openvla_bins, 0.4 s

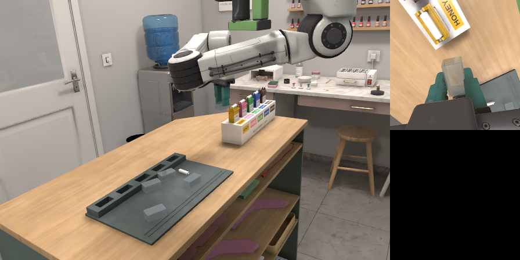R 105 -108 1252, 6 94 35, 58 25 -77, 28. Base. Camera 531, -6 -94 -35

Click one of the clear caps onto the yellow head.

159 102 162 126 75 108 1 128 128 128
